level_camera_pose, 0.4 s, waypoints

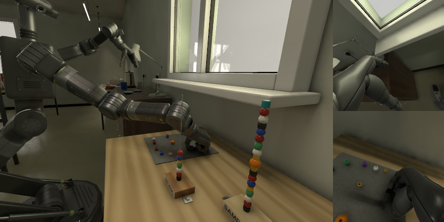R 128 314 573, -7 95 31, 98 0 21, 4, tips 17 32 106, 18 58 108, 6 43 74, -10 40 65, -21 39 59. L -248 -47 1021, 0 100 0, -74 0 -67, 96, tips 15 12 123, 21 -106 124, 4 -106 125, -13 -107 122, -28 -104 102. Camera 315, 0 25 97, 100 -2 0
R532578393493595531598500521004t500500500i500500500m500500500r500500500l500500500 L438488505500600500426500433096t500500500i500500500m500500500r500500500l500500500

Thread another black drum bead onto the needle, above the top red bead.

R532577393493595531598500521000t500504499i500496499m500500495r500500496l501500497
